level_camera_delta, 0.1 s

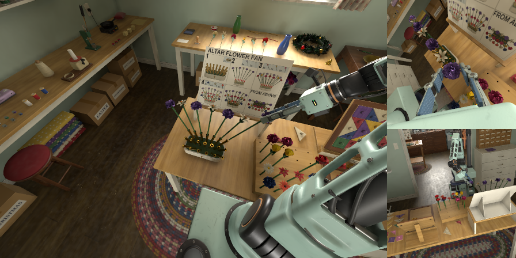R 299 434 358, -55 81 20, 68 29 68, 50. Base. Camera 787, 0 82 57, 100 0 0

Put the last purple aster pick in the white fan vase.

R495510500499500500493 B500500500
